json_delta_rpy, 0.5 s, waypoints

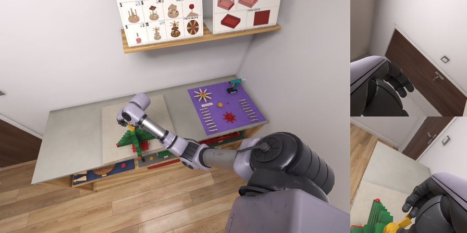R 604 -259 318, 0 -1 -100, 92 38 -1, 26, tips 15 26 124, 22 68 125, 5 67 125, -11 40 66, -27 37 60. L 478 295 445, 69 8 -72, -73 12 -67, 42, tips 15 -18 124, 23 -76 125, 5 -75 125, -13 -76 122, -34 -76 109. Base. Head -60 58. Camera 194 -60 994, 27 -46 -84, -87 -50 0

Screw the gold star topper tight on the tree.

{"right": {"position": {"x": 0.0, "y": -0.8, "z": 0.2}, "rotation": {"roll": 0.6, "pitch": 0.0, "yaw": 55.9}, "thumb": {"thumb_x": -0.1, "thumb_y": 0.5, "thumb_z": -0.5}, "index": {"index_x": 0.3, "index_y": 0.2, "index_z": -0.4}, "middle": {"middle_x": 0.0, "middle_y": -1.0, "middle_z": 0.0}, "ring": {"ring_x": -0.1, "ring_y": 0.1, "ring_z": -0.2}, "little": {"little_x": -0.3, "little_y": 0.1, "little_z": -0.6}}, "left": {"position": {"x": 0.2, "y": 0.1, "z": 0.1}, "rotation": {"roll": 0.1, "pitch": 0.0, "yaw": 0.1}, "thumb": {"thumb_x": 0.1, "thumb_y": 0.1, "thumb_z": 0.0}, "index": {"index_x": -0.1, "index_y": 0.4, "index_z": 0.0}, "middle": {"middle_x": 0.0, "middle_y": 0.6, "middle_z": 0.2}, "ring": {"ring_x": -0.3, "ring_y": 0.2, "ring_z": 0.0}, "little": {"little_x": -0.2, "little_y": 0.2, "little_z": 0.0}}, "base": {"forward": 0.2, "left": 0.1, "turn_left": 0.0}}
